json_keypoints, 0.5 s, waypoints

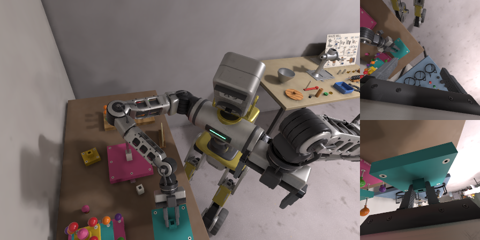R 433 33 143, 44 51 -73, -75 66 1, 28. L 345 209 506, 0 0 -100, 0 100 0, 110. Base. Camera 676 163 962, -60 -37 -71, -60 80 9
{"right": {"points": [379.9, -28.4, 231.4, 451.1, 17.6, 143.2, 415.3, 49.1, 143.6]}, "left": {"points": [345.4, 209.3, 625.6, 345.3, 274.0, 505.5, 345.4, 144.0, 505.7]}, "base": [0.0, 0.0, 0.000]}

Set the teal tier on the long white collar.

{"right": {"points": [339.6, -148.3, 388.9, 398.6, -91.1, 300.9, 383.1, -78.4, 301.0]}, "left": {"points": [345.1, 209.5, 625.4, 345.0, 274.3, 505.3, 345.1, 144.3, 505.5]}}
